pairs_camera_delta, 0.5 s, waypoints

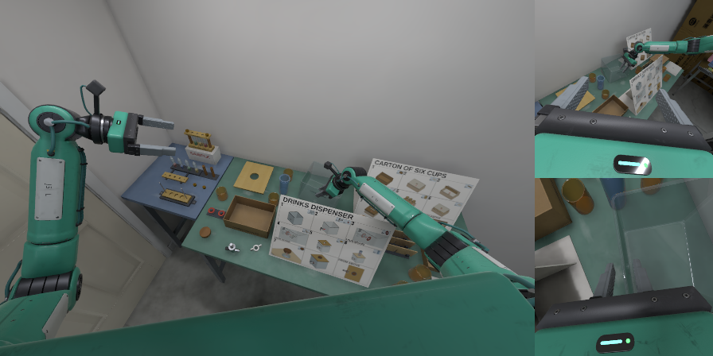R 250 68 945, -42 37 83, 52 -65 55, 30. L -257 -107 521, 87 3 50, 34 69 -64, 110. Base. Camera 898, 0 -65 -76

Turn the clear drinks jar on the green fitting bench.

R: position x=+0 y=+0 z=+0 rotation rx=+0.2 ry=+0.0 rz=+0.0 grip=-30 | L: position x=+0 y=+0 z=+0
